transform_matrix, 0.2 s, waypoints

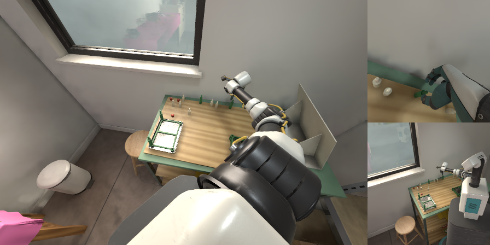R 354 -766 128, -1 1 -100, 41 -91 -1, 33, tips 15 23 124, 24 71 125, 7 71 126, -10 40 66, -21 39 59. Base. Head -40 52. Camera 52 -56 705, 47 -40 -79, -64 -77 0
matrix: 0.912 0.409 -0.007 0.354 0.409 -0.912 0.008 -0.766 -0.003 -0.010 -1.000 0.128; gripper: 0.033; thumb: 0.015 0.023 0.124; index: 0.024 0.071 0.125; middle: 0.007 0.071 0.126; ring: -0.010 0.040 0.066; little: -0.021 0.039 0.059
base: 0.000 0.000 0.000
head: -0.699 0.899

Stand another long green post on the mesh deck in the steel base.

matrix: 0.931 0.365 0.002 0.341 0.365 -0.931 0.004 -0.775 0.003 -0.003 -1.000 0.119; index: 0.024 0.070 0.125; middle: 0.007 0.070 0.126; ring: -0.010 0.040 0.065
